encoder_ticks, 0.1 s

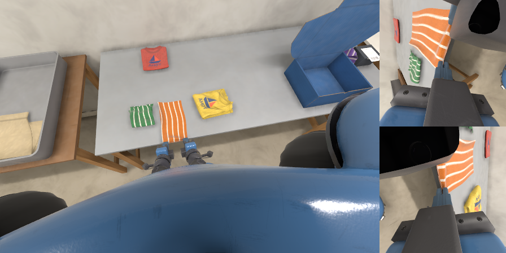R joints -58 -28 113 -46 -56 -15, 345 -43 813, 77 11 -63, 63 -6 77, 4. L joints -54 -31 116 -42 -54 -21, 343 64 819, 76 -10 -65, -65 -4 -76, 2. Torso joints 692. Base. Camera 87 -12 1594, 39 -8 -92, -20 -98 0
1388,1729,3332,1525,1408,1877,4,1438,1698,3370,1567,1429,1810,2,692,0,0,2048

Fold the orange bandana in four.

1415,1730,3370,1580,1392,1808,4,1462,1702,3408,1626,1401,1741,3,692,0,0,2048
